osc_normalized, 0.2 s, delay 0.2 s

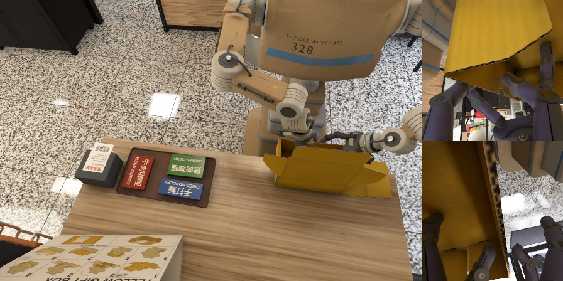R 380 13 31, -11 38 -92, -97 18 19, 126, tips 0 -74 146, 0 74 147. L 376 44 67, -26 -64 -73, 92 -39 1, 23, tips 0 20 146, 0 -20 147. Base. Camera 866 -184 882, -48 -16 -86, -19 98 -8

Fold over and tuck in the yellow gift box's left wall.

[-0.001, -0.003, 0.000, 0.000, 0.000, 0.000, -1.00, 0.000, 0.000, 0.000, 0.000, 0.000, 0.000, -0.010, 0.158, 0.048, -0.032, -0.036, 0.167, 0.40, 0.000, 0.019, 0.000, 0.000, -0.021, 0.000, 0.000, 0.000, 0.000]
